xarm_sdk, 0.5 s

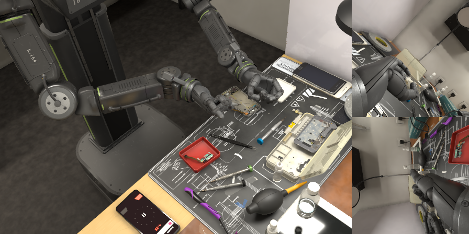R 560 47 152, 68 54 50, 73 -44 -52, 0, tips 46 84 65, 19 39 47, 4 38 45, -11 35 39, -24 37 53. L 591 128 86, 57 -82 0, -82 -57 0, 12, tips 14 -22 91, 14 -57 92, 5 -36 62, -9 -34 55, -18 -33 50. Base. Camera 937 -415 763, -53 39 -75, 69 72 -11
right.set_servo_cartesian([560.2, 47.2, 151.7, -46.5, -43.9, -84.7])
right.set_gripper_position(0)
right.move_thumb(45.6, 84.2, 65.2)
right.move_index(19.3, 39.1, 47.3)
right.move_middle(4.0, 37.6, 44.8)
right.move_ring(-10.9, 35.3, 39.2)
right.move_little(-23.9, 36.6, 53.1)
left.set_servo_cartesian([590.7, 127.9, 85.7, 86.8, -89.9, 38.1])
left.set_gripper_position(128)
left.move_thumb(14.5, -21.8, 90.7)
left.move_index(14.2, -56.6, 91.8)
left.move_middle(5.1, -36.4, 62.1)
left.move_ring(-8.6, -33.9, 55.4)
left.move_little(-18.1, -33.0, 50.2)
base.move(0.0, 0.0, 0.0)

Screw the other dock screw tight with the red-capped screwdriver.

right.set_servo_cartesian([564.1, 93.8, 174.4, -42.9, -63.5, -81.1])
right.move_thumb(45.7, 84.3, 65.2)
right.move_index(19.9, 41.1, 47.2)
right.move_middle(4.0, 39.7, 44.4)
right.move_ring(-11.0, 36.6, 38.6)
right.move_little(-24.1, 37.5, 52.8)
left.set_servo_cartesian([593.3, 125.5, 85.0, 116.9, -89.9, 8.1])
left.set_gripper_position(124)
left.move_thumb(14.3, -22.3, 90.9)
left.move_index(14.1, -56.5, 91.8)
left.move_middle(5.1, -36.6, 62.1)
left.move_ring(-8.6, -33.9, 55.0)
left.move_little(-17.9, -33.1, 49.6)
base.move(0.1, 0.0, 0.0)
